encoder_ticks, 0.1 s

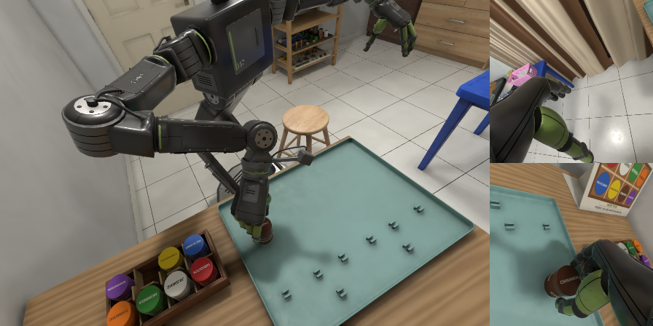R joints 106 67 -125 120 -125 91 -53, 410 -394 64, -1 1 -100, 34 -94 -1, 38, tips 15 10 124, 15 83 126, 6 44 74, -10 40 66, -21 39 60. L joints 70 70 -53 127 66 -86 52, 438 280 208, 0 0 -100, -100 0 0, 96, tips 15 12 123, 21 -106 124, 4 -106 125, -13 -107 122, -28 -104 102. Torso joints 382. Base. Camera 607 -566 570, -52 45 -73, 77 62 -17
3256,2812,621,3414,625,3078,1450,38,15,10,124,15,83,126,6,44,74,-10,40,66,-21,39,60,2843,2847,1449,3493,2799,1068,2635,96,15,12,123,21,-106,124,4,-106,125,-13,-107,122,-28,-104,102,382,0,0,2048

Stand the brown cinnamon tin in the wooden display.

3255,2815,622,3418,620,3076,1453,38,15,10,124,15,82,125,6,44,74,-10,40,66,-21,39,59,2843,2848,1449,3494,2799,1068,2635,96,15,12,123,21,-106,124,4,-106,125,-13,-107,122,-28,-104,102,382,0,0,2048
